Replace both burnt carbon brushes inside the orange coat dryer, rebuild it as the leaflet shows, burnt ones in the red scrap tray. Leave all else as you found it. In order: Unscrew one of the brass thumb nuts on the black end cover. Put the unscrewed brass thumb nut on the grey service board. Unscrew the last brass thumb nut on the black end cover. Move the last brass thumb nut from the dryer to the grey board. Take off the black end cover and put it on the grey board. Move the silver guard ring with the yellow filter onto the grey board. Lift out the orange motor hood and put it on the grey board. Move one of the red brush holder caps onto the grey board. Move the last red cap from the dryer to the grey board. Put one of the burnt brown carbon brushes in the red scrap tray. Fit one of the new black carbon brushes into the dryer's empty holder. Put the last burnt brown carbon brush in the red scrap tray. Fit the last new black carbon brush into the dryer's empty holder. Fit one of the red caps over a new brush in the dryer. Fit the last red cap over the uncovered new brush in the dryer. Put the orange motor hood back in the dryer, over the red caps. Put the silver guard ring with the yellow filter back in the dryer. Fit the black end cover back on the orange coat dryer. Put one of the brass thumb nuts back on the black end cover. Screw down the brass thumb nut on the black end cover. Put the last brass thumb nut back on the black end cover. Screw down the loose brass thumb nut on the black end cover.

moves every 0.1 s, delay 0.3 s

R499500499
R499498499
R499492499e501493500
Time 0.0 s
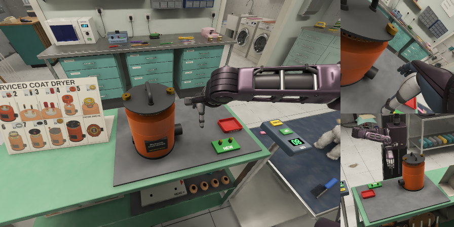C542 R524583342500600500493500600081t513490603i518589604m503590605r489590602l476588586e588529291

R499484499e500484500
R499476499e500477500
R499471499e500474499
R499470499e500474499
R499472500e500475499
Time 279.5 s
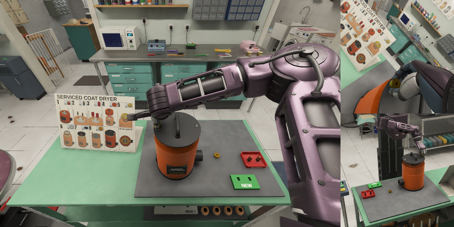C542 R487593340500600499504501600019t513524604i520555605m505556605r492534549l482533544e548524308

R501499499501562499500t500504499i500498499m500498499e441497488
R501499499500548499500t500498500i500502500m500501500e451498486
R500499498500506499500t500497500i500504500m500504500e488496494
R500499498500465500500t500494499i500507500m500507500r500499501l500499501e531499507
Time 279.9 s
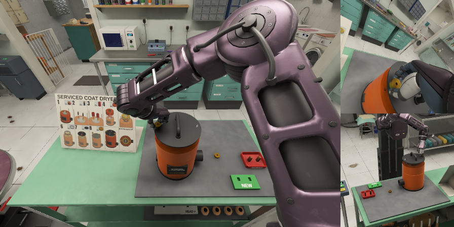C542 R487593340500600499577501564020t513523605i520555605m505556605r491534548l482534543e524515303

R501500499500443501500t500494500i500506500m500507500r500499502l500499503
R501500499500438501500t500496500i500503500m500503500r500500505e555498507
R499499498500438501500r500500504l500500504e562509509
R497499498499437500500e568520510
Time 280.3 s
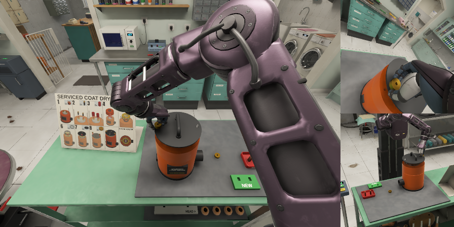C542 R487593340501600499561500580032t512517604i520561605m505563605r492533549l482533544e528514302

R499499499500438500500r500500502l500500503
R500500499500440501500r500500502e551515498
R500500498500446501500
R499500498500451501500
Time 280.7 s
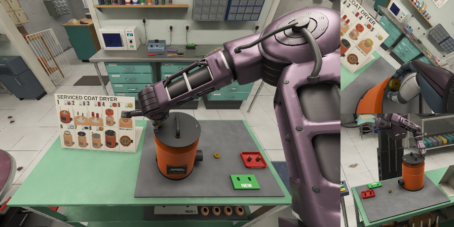C542 R487593340501600499472501596035t513515604i520562605m505563605r492533554l482533549e551519305

R498499499500455501500
R498499500500457501500e521529505
R498498501500459501500e521548510
R499500500500456500500t500505500i500496500m500496500e516563513
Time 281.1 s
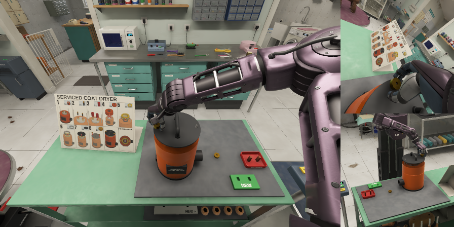C541 R487593340502600500419501559035t513515604i520562605m505563605r492534555l482533550e563523304

R500500500500450500500
R500500499500443500500m500496500
R498500499499439501500t500504500i500497500m500496500e465524515
R497500498499447501500i500501500m500496500e461506512
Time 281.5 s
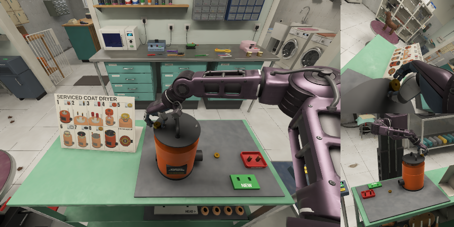C542 R487593340502600500400502501027t513519604i520559605m505560605r492534555l482533550e567543308

R498499498500467501500t500504500m500501500
R499499498501487500500t500506499i499498500m500498500
Rt500517495i499492499m500494498r500501498l501500498
Rt502525491i498488497m500489496r500500497
